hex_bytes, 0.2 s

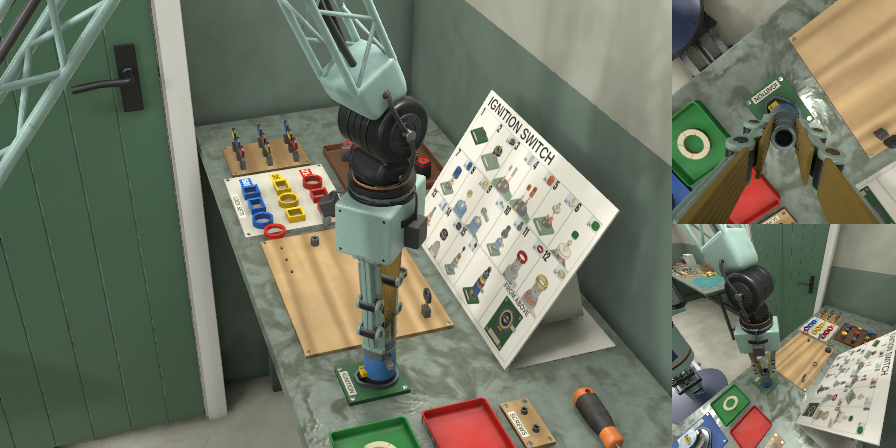R 50 845 1001, 0 100 0, 46 0 89, 29. Base. Camera 938, -1 55 83, 100 2 0

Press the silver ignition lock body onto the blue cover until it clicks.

80080080E800800800E55800800800
